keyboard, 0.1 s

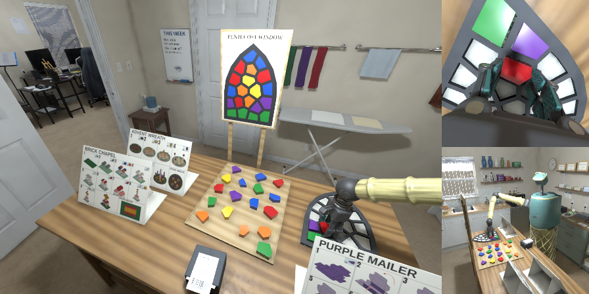R 473 730 472, 0 100 0, 8 0 100, 58. Base. Head 0 33. Camera 1627, 0 55 83, 100 0 0

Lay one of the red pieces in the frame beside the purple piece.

> z13
